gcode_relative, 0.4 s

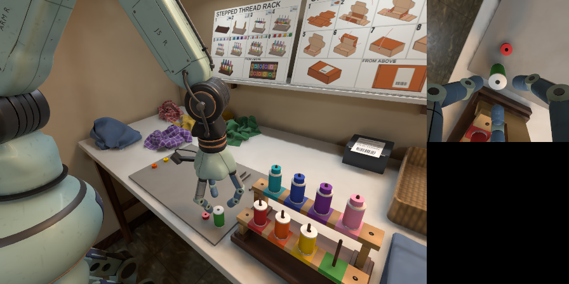R 251 -336 869, 0 -1 -100, 100 0 0, 43, tips 0 -30 146, 26 15 147, -26 14 146. Base. Camera -17 -615 1228, 62 64 -46, 69 -72 -8

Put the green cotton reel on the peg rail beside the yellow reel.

G91 G1 X-0.4 Y1.2 Z-6.6 A0.0 B0.0 C0.0 S43.8
